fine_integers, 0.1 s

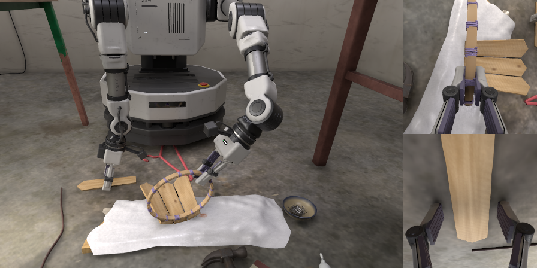R 461 -212 12, 2 -27 -96, 99 10 0, 70. L 700 67 172, -2 -64 -76, -95 -22 21, 10. Camera 1264 -29 567, -89 15 -44, 15 99 3
46139,-21214,1241,19593,21723,-2768,6982,69967,6652,17201,20248,-14933,5256,963

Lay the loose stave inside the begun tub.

46203,-21192,1266,19586,21735,-2773,5086,69960,6626,17193,20239,-14915,5243,684
